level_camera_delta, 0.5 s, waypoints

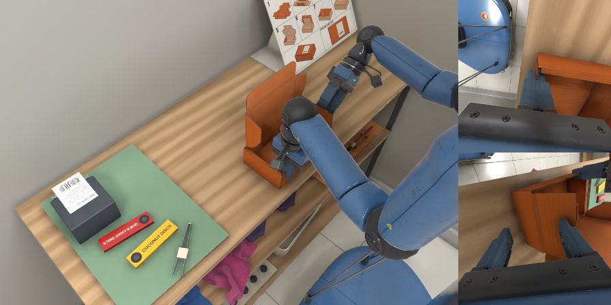R 273 798 811, -51 71 -49, -50 -71 -50, 75. L 148 839 609, 0 100 0, -71 0 70, 2. Base. Camera 890, -1 78 63, 100 1 0

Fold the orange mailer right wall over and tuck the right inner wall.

R484508494500500500500 L498506502501501500498 B500500500
